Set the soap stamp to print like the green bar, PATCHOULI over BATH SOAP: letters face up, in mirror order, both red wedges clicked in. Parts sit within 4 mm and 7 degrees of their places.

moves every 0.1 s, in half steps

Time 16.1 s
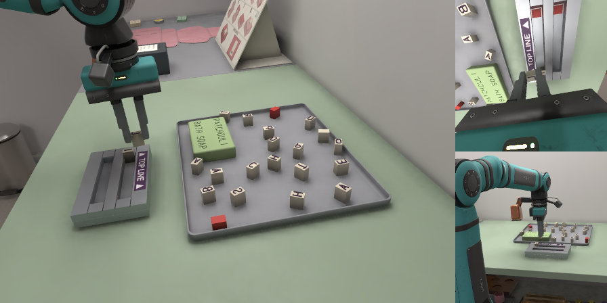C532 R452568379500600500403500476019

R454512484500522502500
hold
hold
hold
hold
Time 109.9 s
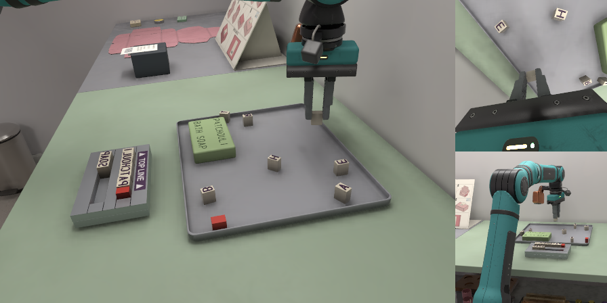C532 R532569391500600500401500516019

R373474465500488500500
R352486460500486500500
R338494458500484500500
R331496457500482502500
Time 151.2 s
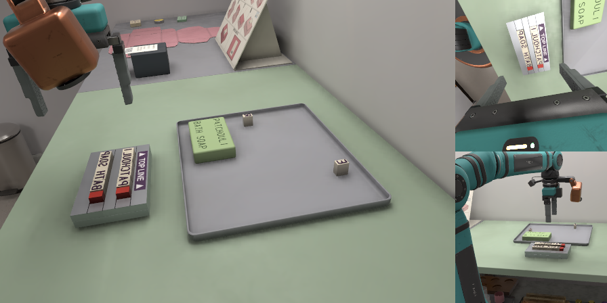C532 R444545363500600500599500517110

hold
hold
hold
hold
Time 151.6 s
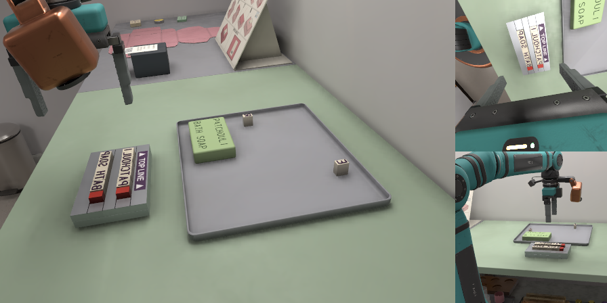C532 R444545363500600500599500517110

done
